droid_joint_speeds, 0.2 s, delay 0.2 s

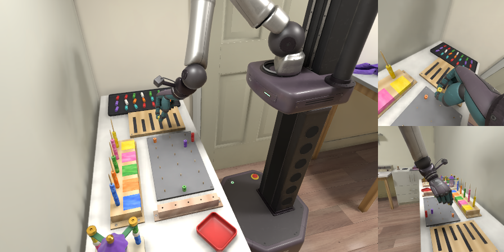R joints 29 51 41 121 72 -62 -5, 503 -56 104, 33 7 -94, 20 -98 0, 2, tips 15 34 124, 16 57 126, 6 44 67, -10 41 60, -22 41 54. Torso joints 755. Base. Camera 614 699 611, -23 -78 -59, -96 29 -1

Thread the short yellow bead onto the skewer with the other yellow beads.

[-0.13, 0.06, 0.13, -0.69, 0.41, -0.11, -0.68, 1.00, 0.000, 0.000, 0.000, 0.000, 0.000, 0.000, 0.000, 0.000, 0.000, 0.000, 0.000, 0.000, 0.000, 0.000, 0.000, -0.005, 0.000, 0.000, 0.00]
